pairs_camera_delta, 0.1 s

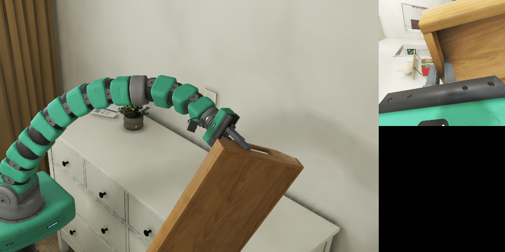R 151 64 1232, 63 61 -48, -47 79 40, 11. Camera 1152, 5 -88 -47

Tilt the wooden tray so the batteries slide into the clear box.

position x=-15 y=+16 z=-8 rotation rx=-1.4 ry=+0.7 rz=-2.6 grip=-11
